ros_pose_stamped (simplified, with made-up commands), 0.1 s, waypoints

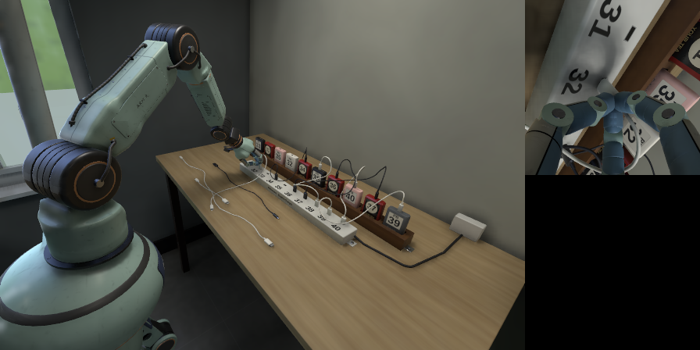R 612 263 75, 68 0 -74, 74 -1 68, 0, tips 0 -6 147, 7 5 147, -7 5 147. Base. Camera 25 -559 556, 53 70 -48, 81 -59 3
pose: {position: {x: 0.6123, y: 0.2630, z: 0.0746}, orientation: {x: 0.662, y: 0.656, z: 0.259, w: 0.254}}
gripper: {position: 0.0000}
thumb: {thumb_x: 0.0000, thumb_y: -0.0055, thumb_z: 0.1468}
index: {index_x: 0.0068, index_y: 0.0054, index_z: 0.1474}
middle: {middle_x: -0.0073, middle_y: 0.0051, middle_z: 0.1474}
base: {forward: 0.0000, left: 0.0000, turn_left: 0.000}

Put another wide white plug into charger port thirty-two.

pose: {position: {x: 0.6095, y: 0.2626, z: 0.0606}, orientation: {x: 0.663, y: 0.657, z: 0.257, w: 0.251}}
thumb: {thumb_x: 0.0000, thumb_y: -0.0006, thumb_z: 0.1434}
index: {index_x: -0.0022, index_y: -0.0013, index_z: 0.1420}
middle: {middle_x: 0.0012, middle_y: -0.0008, middle_z: 0.1424}
